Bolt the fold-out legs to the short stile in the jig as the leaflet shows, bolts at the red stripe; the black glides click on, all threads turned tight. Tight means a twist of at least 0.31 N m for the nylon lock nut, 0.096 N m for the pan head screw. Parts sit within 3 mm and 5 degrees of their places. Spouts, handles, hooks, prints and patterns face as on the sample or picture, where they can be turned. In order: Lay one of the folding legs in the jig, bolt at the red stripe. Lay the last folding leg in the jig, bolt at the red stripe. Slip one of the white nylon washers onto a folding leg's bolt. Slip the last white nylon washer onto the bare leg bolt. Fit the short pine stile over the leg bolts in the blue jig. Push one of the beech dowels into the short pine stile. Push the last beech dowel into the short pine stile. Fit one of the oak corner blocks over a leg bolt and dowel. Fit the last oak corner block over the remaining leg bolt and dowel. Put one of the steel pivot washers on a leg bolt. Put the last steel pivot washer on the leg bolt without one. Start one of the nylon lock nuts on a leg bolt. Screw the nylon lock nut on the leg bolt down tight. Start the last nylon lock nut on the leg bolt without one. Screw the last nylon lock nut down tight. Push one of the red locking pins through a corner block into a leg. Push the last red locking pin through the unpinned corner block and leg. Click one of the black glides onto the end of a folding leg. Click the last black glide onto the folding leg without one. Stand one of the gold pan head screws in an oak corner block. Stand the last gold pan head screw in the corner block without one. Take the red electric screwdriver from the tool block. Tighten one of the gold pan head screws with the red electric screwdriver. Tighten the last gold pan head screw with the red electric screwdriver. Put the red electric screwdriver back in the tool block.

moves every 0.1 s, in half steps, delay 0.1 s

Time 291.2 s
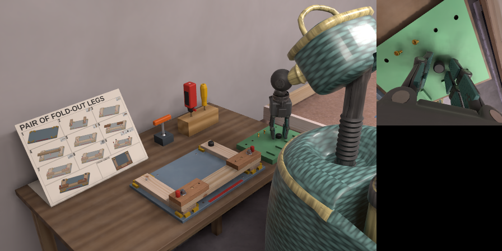C528 R585706622500600501600500498037e682595572

R498498500500500498473
hold
R498500500500500500500
hold
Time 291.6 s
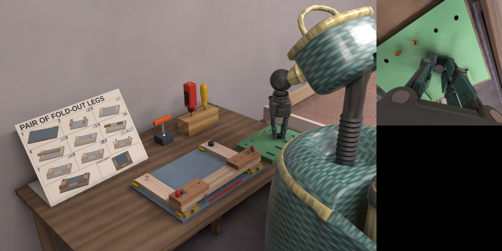C528 R585706622501600501600499498021e682595572

hold
hold
R500488498
R495476497
R475468484
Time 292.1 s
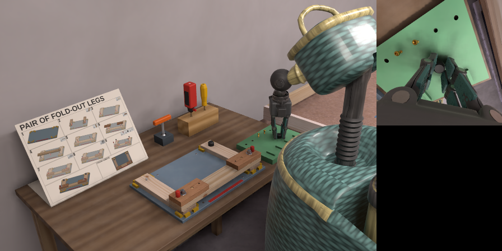C528 R585705622501600501600499498021e682594572

R449466472
R425470458
R411478451
R407484448
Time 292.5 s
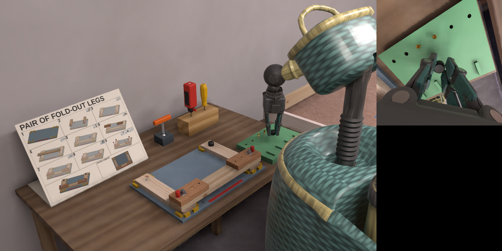C528 R573698615501600501600499498021e671587573

R407484448
R407486448
R407488448
R405490448e420484508
